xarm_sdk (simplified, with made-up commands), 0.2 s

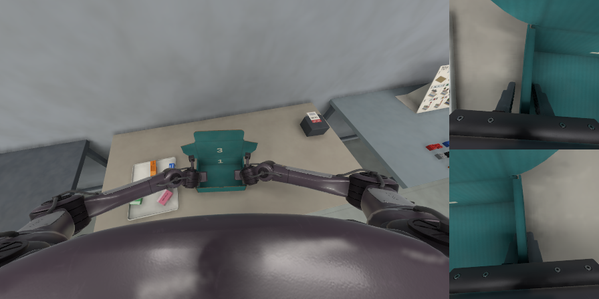R 431 -119 23, 40 0 -92, 0 -100 0, 9. L 430 121 23, 41 -1 -91, 0 -100 1, 30. Base. Camera 123 -3 791, 52 -3 -85, -5 -100 0
right.set_servo_cartesian([430.6, -119.0, 23.2, 179.9, -23.5, -0.1])
right.set_gripper_position(71)
left.set_servo_cartesian([430.0, 121.0, 23.5, 179.4, -23.9, 0.2])
left.set_gripper_position(233)
base.move(0.0, 0.0, 0.0)

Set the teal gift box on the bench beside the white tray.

right.set_servo_cartesian([430.4, -119.0, 22.6, 179.7, -23.7, 0.0])
right.set_gripper_position(234)
left.set_servo_cartesian([430.3, 121.4, 22.1, 179.4, -24.1, 0.2])
base.move(-0.1, -0.3, 0.0)
